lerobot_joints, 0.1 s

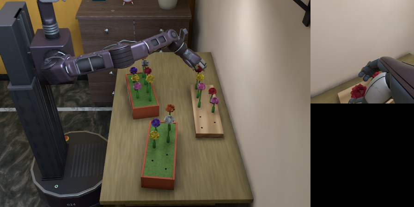R joints 110 16 -113 66 -112 65 -54, 709 -77 168, 46 33 -82, 57 -82 -1, 44, tips 13 11 105, 20 68 105, 5 68 105, -8 34 55, -18 33 50. Torso joints 522. Base. Camera 402 -1257 965, 6 76 -65, 100 -8 0
{"j1.pos": 110.5, "j2.pos": 16.4, "j3.pos": -113.2, "j4.pos": 66.3, "j5.pos": -112.4, "j6.pos": 65.0, "j7.pos": -54.5, "grip.pos": 55, "thumb_x.pos": 13.0, "thumb_y.pos": 10.9, "thumb_z.pos": 104.5, "index_x.pos": 20.0, "index_y.pos": 67.6, "index_z.pos": 105.0, "middle_x.pos": 5.1, "middle_y.pos": 67.6, "middle_z.pos": 105.2, "ring_x.pos": -7.9, "ring_y.pos": 33.9, "ring_z.pos": 55.0, "little_x.pos": -17.8, "little_y.pos": 32.5, "little_z.pos": 50.2, "t1.pos": 522.1, "forward.pos": 0.0, "left.pos": 0.0, "turn_left.pos": 0.0}

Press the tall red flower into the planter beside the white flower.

{"j1.pos": 109.5, "j2.pos": 16.5, "j3.pos": -113.6, "j4.pos": 67.1, "j5.pos": -113.7, "j6.pos": 64.4, "j7.pos": -52.9, "grip.pos": 43, "thumb_x.pos": 13.0, "thumb_y.pos": 15.9, "thumb_z.pos": 104.5, "index_x.pos": 20.0, "index_y.pos": 62.6, "index_z.pos": 105.0, "middle_x.pos": 5.1, "middle_y.pos": 62.6, "middle_z.pos": 105.2, "ring_x.pos": -8.0, "ring_y.pos": 34.0, "ring_z.pos": 54.4, "little_x.pos": -17.7, "little_y.pos": 32.6, "little_z.pos": 50.3, "t1.pos": 522.1, "forward.pos": -0.1, "left.pos": -0.2, "turn_left.pos": 0.0}
